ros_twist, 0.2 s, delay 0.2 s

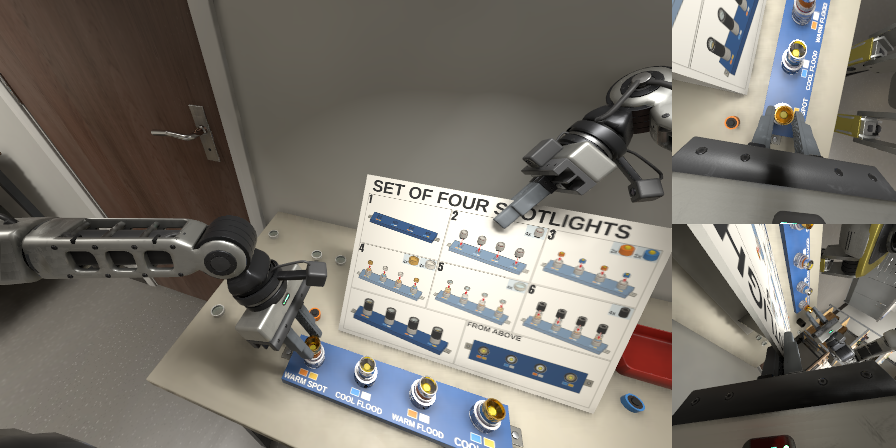R 487 -138 240, -39 55 -74, -87 5 50, 3. L 296 116 81, -3 -45 -89, -100 6 1, 25. Base. Camera 121 22 508, 71 20 -67, 27 -96 0

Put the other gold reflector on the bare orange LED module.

right_twist: {linear: {x: 0.000, y: 0.000, z: 0.000}, angular: {x: 0.00, y: 0.00, z: 0.00}}
right_gripper: {position: 0.000}
left_twist: {linear: {x: 0.000, y: 0.000, z: -0.008}, angular: {x: 0.00, y: 0.00, z: 0.00}}
left_gripper: {position: 0.019}
cmd_vel: {linear: {x: 0.000, y: 0.000}, angular: {z: 0.00}}
